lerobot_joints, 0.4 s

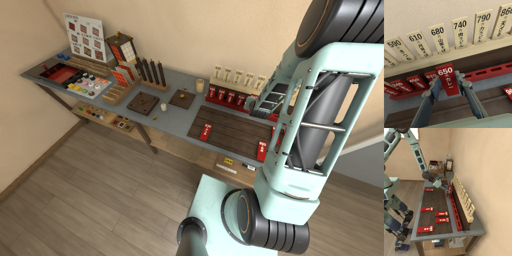R joints -13 35 -8 129 5 -36 4, 615 33 156, 80 -1 -60, -1 -100 1, 41. Torso joints 397. Base. Camera -16 161 719, 49 20 -85, 38 -92 0
{"j1.pos": -13.2, "j2.pos": 34.6, "j3.pos": -8.3, "j4.pos": 129.2, "j5.pos": 4.8, "j6.pos": -36.2, "j7.pos": 3.7, "grip.pos": 29, "t1.pos": 397.3, "forward.pos": 0.0, "left.pos": 0.0, "turn_left.pos": 0.0}

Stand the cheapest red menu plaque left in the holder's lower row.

{"j1.pos": -12.2, "j2.pos": 47.6, "j3.pos": -7.9, "j4.pos": 124.9, "j5.pos": 5.6, "j6.pos": -60.6, "j7.pos": 5.3, "grip.pos": 23, "t1.pos": 397.4, "forward.pos": 0.0, "left.pos": -0.1, "turn_left.pos": 0.0}
